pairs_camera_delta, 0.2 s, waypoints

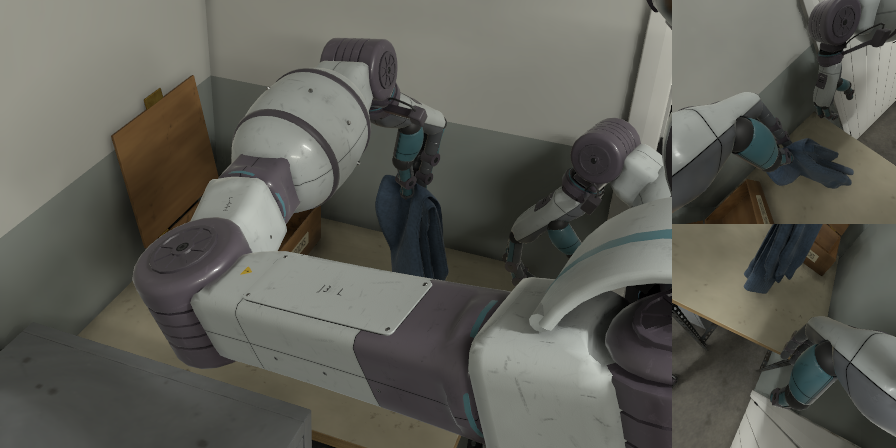R 350 94 1505, 26 87 41, -84 -1 54, 59, tips 21 18 153, 30 98 154, 6 98 155. L 118 -63 1405, -1 83 56, -64 43 -64, 0, tips 21 -44 154, 30 -64 155, 4 -64 155. Base. Camera 1772, 1 -83 -55

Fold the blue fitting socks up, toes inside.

R: position x=+0 y=+0 z=+0 grip=+1 thumb thumb_x=+0 thumb_y=+0 thumb_z=+0 middle middle_x=+0 middle_y=+0 middle_z=+0 | L: position x=-14 y=+17 z=-10 thumb thumb_x=+4 thumb_y=-36 thumb_z=-16 index index_x=-2 index_y=+22 index_z=-11 middle middle_x=+3 middle_y=+13 middle_z=-7
